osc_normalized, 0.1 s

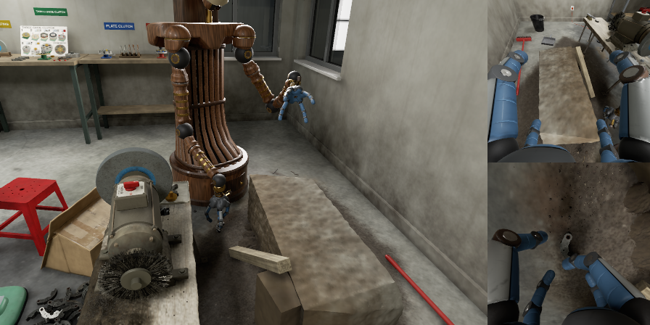R 466 -220 65, 1 0 -100, 88 -47 0, 115, tips 0 -67 179, -5 0 166, 0 67 179, -57 0 179. L 643 197 758, 66 -56 -50, -13 -74 66, 195, tips 0 110 179, 110 0 179, 0 -110 179, -110 0 179. Base. Camera 1813 -1103 1257, -70 56 -44, 61 79 3

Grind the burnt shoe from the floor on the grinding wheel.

[0.000, 0.000, 0.000, -0.003, 0.000, 0.004, -0.18, 0.000, 0.000, 0.000, 0.000, 0.000, 0.000, 0.000, 0.000, 0.000, 0.000, 0.000, 0.000, 0.000, 0.000, 0.000, 0.000, 0.000, 0.000, -1.00, 0.000, 0.000, 0.000, 0.000, 0.000, 0.000, 0.000, 0.000, 0.000, 0.000, 0.000, 0.000, 0.000, 0.000, 0.000]
